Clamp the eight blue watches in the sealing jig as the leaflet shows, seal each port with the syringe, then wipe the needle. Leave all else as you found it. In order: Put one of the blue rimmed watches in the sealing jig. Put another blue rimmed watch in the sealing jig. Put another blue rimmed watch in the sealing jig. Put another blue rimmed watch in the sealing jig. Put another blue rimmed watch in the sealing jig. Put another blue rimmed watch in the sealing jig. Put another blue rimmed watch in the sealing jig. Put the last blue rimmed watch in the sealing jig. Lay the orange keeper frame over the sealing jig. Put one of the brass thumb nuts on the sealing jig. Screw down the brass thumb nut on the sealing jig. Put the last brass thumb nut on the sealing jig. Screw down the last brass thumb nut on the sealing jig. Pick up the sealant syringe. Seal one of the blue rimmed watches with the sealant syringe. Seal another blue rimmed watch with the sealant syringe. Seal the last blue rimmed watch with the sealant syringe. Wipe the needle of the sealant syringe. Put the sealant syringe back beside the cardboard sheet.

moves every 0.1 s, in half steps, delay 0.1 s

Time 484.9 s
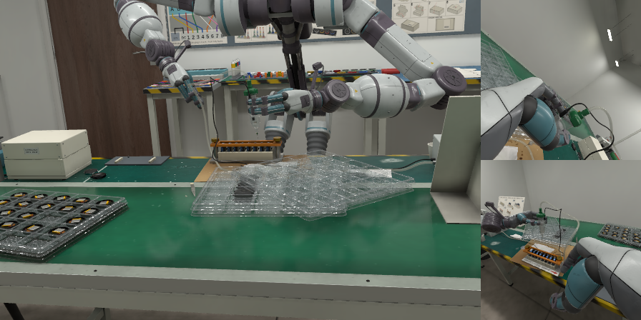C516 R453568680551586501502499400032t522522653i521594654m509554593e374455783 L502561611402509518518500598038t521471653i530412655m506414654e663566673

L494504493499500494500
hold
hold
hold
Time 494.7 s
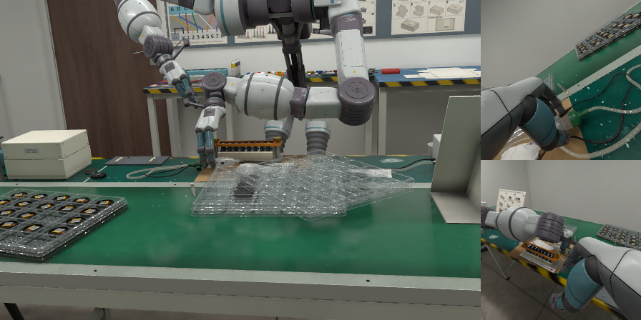C516 R450567681547588502504500400032t522522653i521594654m509554593e375450781 L465603612503598482508518598038t521471653i530413654m505414654e580566630

L500510500e502498498
L500500500
hold
Lt504477494m501507498
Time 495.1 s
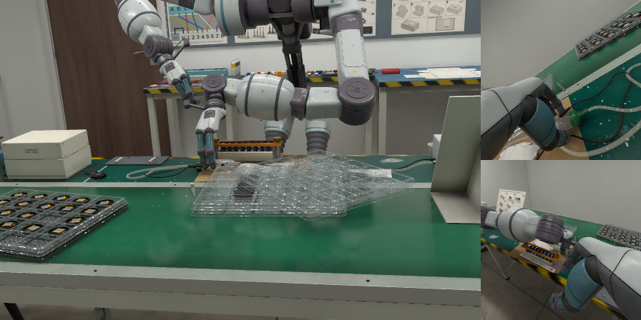C516 R450567681547588502504500400032t522522653i521594654m509554593e375450781 L465603612503598482508518598038t521471653i530413654m505414654e580566629

hold
hold
hold
Lt503481496i500512497m500505499
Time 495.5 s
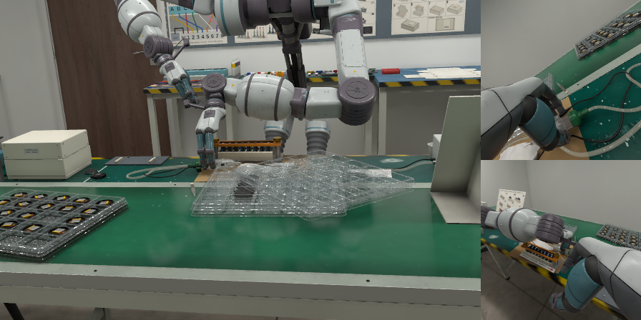C516 R450567681547588502504500400032t522522653i521594654m509554593e375450781 L465603612503598482508518598038t521472653i530413654m506414654e580566629

Lt501493499i500505499m500502500
Lt500501500i500499500m500500499e501506506
Lm500499500
Li500499500
Lt501500500i500499500m500499500
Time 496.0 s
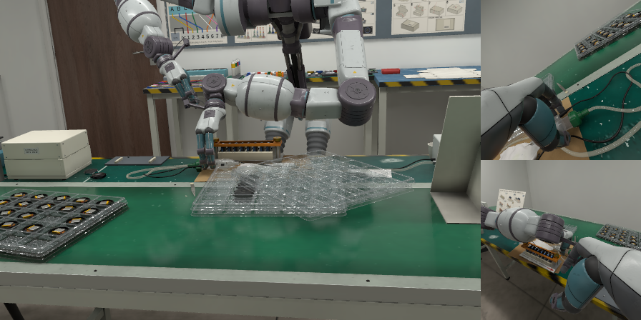C516 R450567681547588502504500400032t522522653i521594654m509554593e375450781 L465603612503598482508518598042t521474653i530411654m506412654e580567630

Lt500502500i500498500m500497500
Lt500507500i500494500m500493500
Lt500511500i500491500m500491500
Lt500507500i500494500
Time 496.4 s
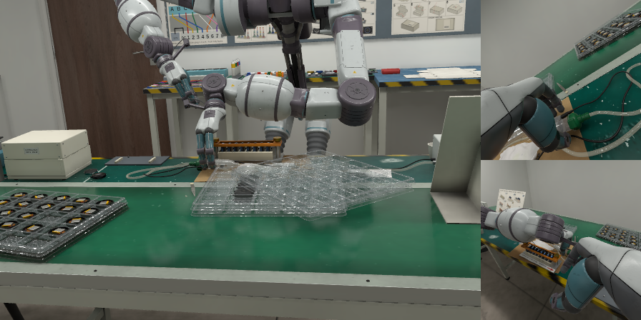C516 R450567681547588502504500400032t522522653i521594654m509554593e375450781 L465603612503598482508518598051t521478653i530407655m506407654e580567630

Lt500503500
Lt500499500
hold
hold
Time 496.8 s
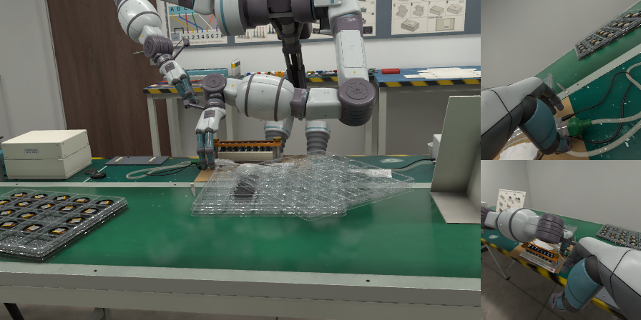C516 R450567681547588502504500400032t522522653i521594654m509554593e375450781 L465603612503598482508518598060t521483653i530402655m506402654e580567630

hold
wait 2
L500496502
L498490502
L499478504
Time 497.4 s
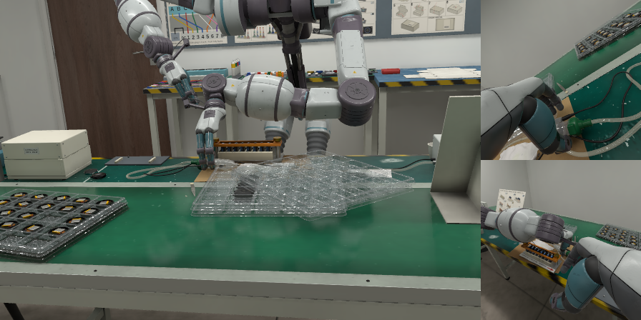C516 R450567681547588502504500400032t522522653i521594654m509554593e375450781 L465603612503598482508518598060t521482653i530402655m506402654e580567630

L499466506
L500446510e489484486
L502428510e488476482
L521418504e504472479
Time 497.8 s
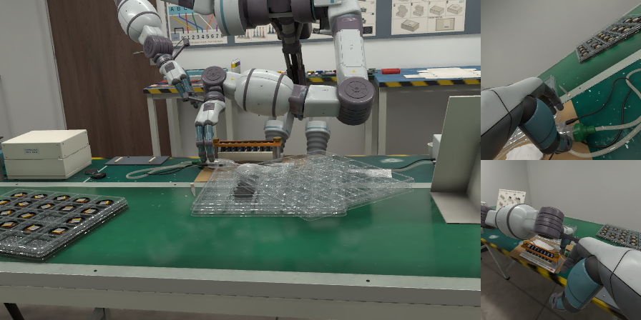C516 R450567681547588502504500400032t522522653i521594654m509554593e375450781 L465596614503598482508518598059t521482653i530402655m506402654e578565629

L544420495e528472476
L576426480e560472475
L597430468e585468476
L612442460504502499500e609468484
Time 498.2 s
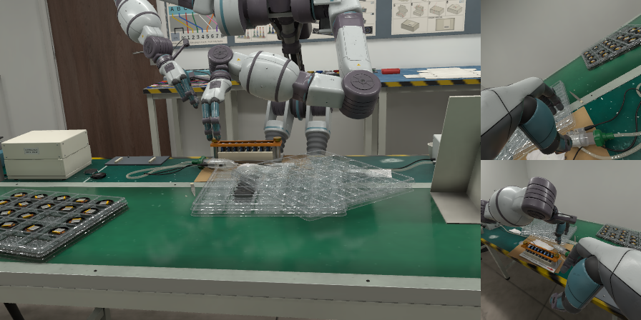C516 R450567681547588502504500400032t522522653i521594654m509554593e375450781 L473580613502598482508518598059t521482653i530402655m506402654e584559624

L615454456506504501500e623468491
L618466451510504500500e633466501
L622476448512504500500e641462512
L624480446512506500500e645456521
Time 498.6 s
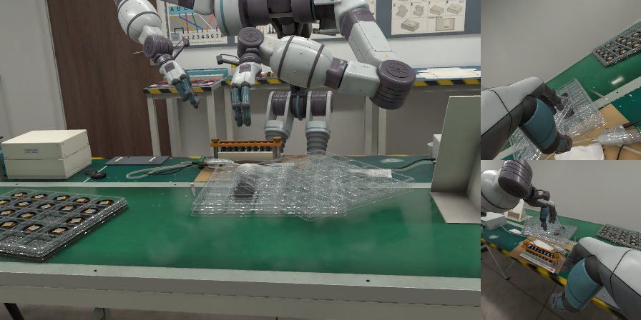C516 R450567681547588502504500400032t522522653i521594654m509554593e375450781 L497570604501599486511514598059t521482653i530402655m506402654e608553622

L624482446513508501500e643452530
L620480447513506501500e636448535
L612482450513506501500e622446538
L586486462511504502500e590454532
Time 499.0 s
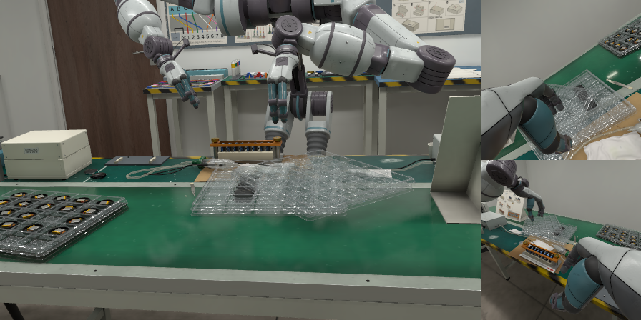C516 R450567681547588502504500400032t522522653i521594654m509554593e375450781 L522566593501600495515505599059t521482653i530402655m506402654e638543628

L556492474506502501500
L526494486
hold
hold
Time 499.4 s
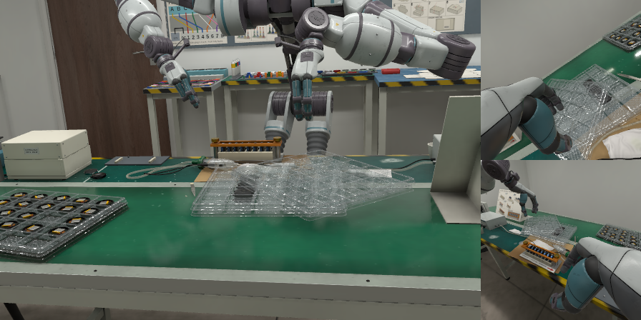C516 R450567681547588502504500400032t522522653i521594654m509554593e375450781 L535564588500600500518500598059t521482653i530402655m506402654e651536633

hold
hold
hold
hold
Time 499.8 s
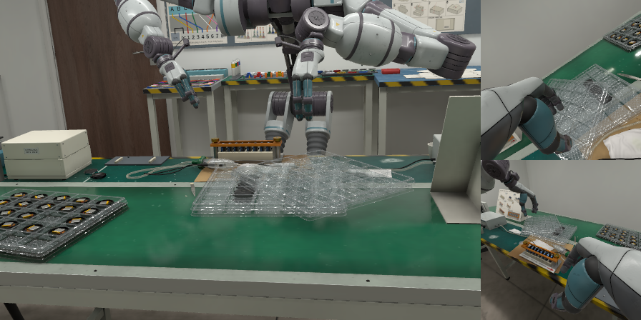C516 R450567681547588502504500400032t522522653i521594654m509554593e375450781 L535564588500600500517500598059t521482653i530402655m506402654e651536633

hold
hold
hold
hold
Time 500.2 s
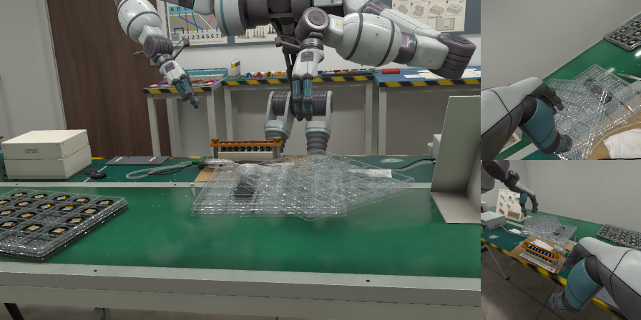C516 R450567681547588502504500400032t522522653i521594654m509554593e375450781 L535564588500600500517500598059t521482653i530402655m506402654e651536633

hold
hold
hold
hold
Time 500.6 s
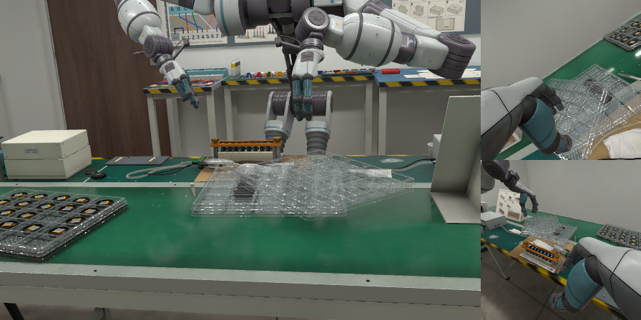C516 R450567681547588502504500400032t522522653i521594654m509554593e375450781 L535564588500600500517500598059t521482653i530402655m506402654e651536633

done
